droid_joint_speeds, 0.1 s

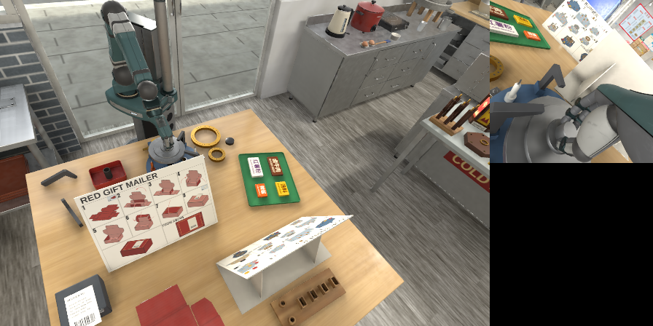R joints -57 8 114 20 -1, 335 447 126, 2 1 -100, 54 84 2, 19, tips 13 27 124, 24 61 126, 4 60 125. Torso joints 475. Base. Camera 980 984 1007, -63 -17 -76, -41 90 13

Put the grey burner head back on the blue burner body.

[-0.06, 0.18, -0.22, 0.01, 0.01, 0.96, 0.000, 0.000, 0.000, 0.000, 0.000, 0.000, 0.000, 0.000, 0.000, 0.000, 0.000, 0.000, 0.00]
